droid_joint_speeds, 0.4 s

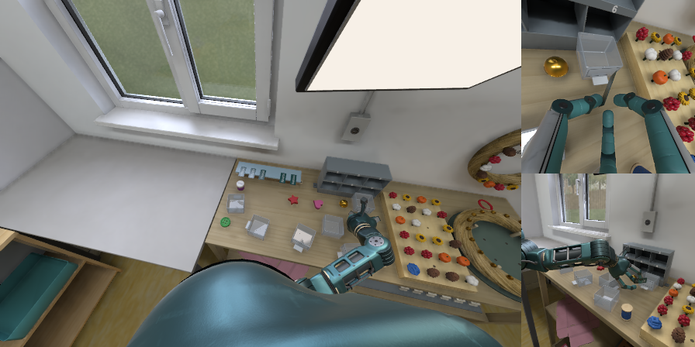R joints 83 18 85 50 -75 57, 252 -531 58, 24 -69 -69, -93 -36 3, 20, tips 0 -19 153, 16 9 152, -16 9 152. Torso joints 676. Base. Camera 101 -26 765, 59 -21 -78, -33 -94 0

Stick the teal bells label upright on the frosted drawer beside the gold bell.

[0.02, 0.15, -0.40, 0.07, 0.13, -0.20, 0.86, 0.000, 0.000, 0.000, 0.000, 0.000, 0.000, 0.000, 0.000, 0.000, 0.000, 0.000, 0.000, 0.000]
